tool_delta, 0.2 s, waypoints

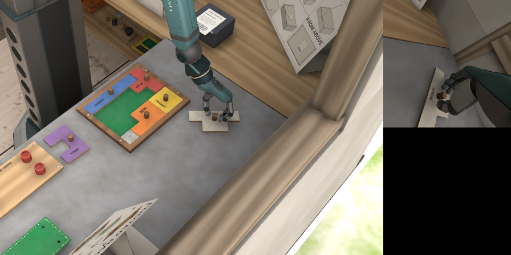R 162 1279 1007, -8 98 -20, 95 2 -30, 26, tips 15 26 124, 24 67 125, 6 67 126. Base. Camera 1311, 6 80 60, 100 -7 0

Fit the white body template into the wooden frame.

R501499501490473471501t500500500i500500500m500500500 B500500500
